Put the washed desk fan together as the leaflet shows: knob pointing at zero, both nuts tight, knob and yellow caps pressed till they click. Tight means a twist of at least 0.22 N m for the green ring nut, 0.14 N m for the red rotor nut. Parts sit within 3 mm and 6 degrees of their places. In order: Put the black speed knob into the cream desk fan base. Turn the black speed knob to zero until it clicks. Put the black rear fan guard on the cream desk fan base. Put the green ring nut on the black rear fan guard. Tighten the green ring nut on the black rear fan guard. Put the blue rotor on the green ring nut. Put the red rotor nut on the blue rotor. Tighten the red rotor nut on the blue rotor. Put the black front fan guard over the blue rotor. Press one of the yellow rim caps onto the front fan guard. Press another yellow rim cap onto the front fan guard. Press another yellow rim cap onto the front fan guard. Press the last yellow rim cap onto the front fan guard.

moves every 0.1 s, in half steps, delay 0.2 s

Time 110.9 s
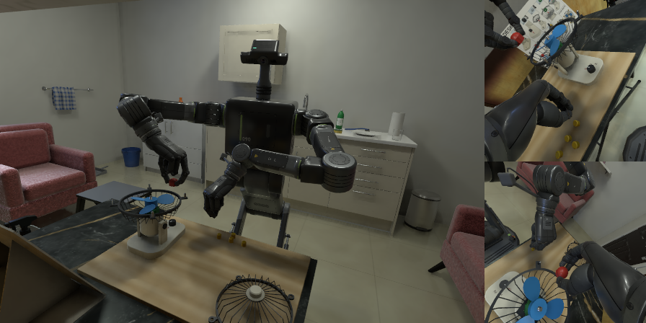C515 R450565427500600500599500488019t516529624i523564625m506563625r490542556l478542551e398519498 L479601447500600500581500559000t515459624i524450625m506450625r491459561l479460555e573551425

R438532506502442502500 L420512557e404518532
R456524505500458502500 L441506542
R474510504500474502500 L466502524
R490500503500486502500 L487500511
hold
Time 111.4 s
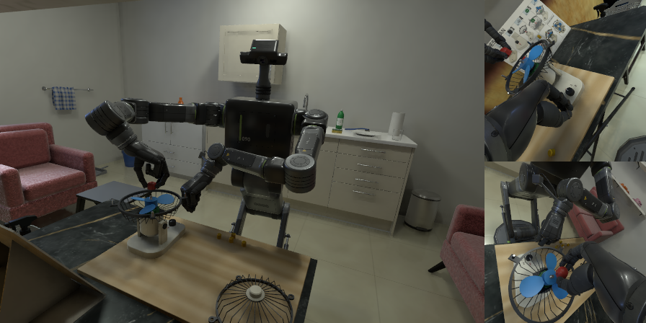C515 R435569428501600500594499534019t516529624i523564625m506563625r490542556l478542551e402522491 L459604460500600500581500559000t515459624i524450625m506450625r491459561l479460555e548555431

L502498502
hold
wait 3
R504498502 L504498500
hold
L504498500
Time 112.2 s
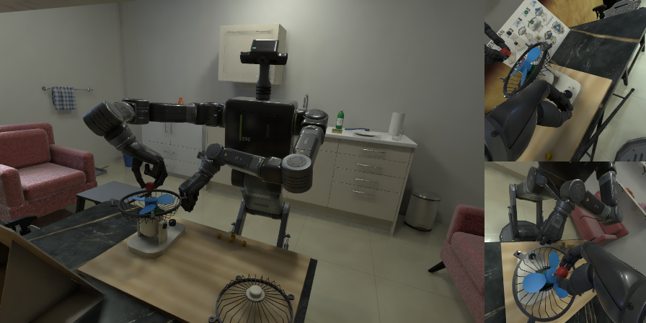C515 R434569428500600500593500538019t516529624i523564625m506563625r490542556l478542551e402522490 L458604461499600500581500559000t515459624i524450625m506450625r491459561l479460555e546556432

hold
Rt499513497m500491497r500501500
hold
R504502502
R504512502502500500500
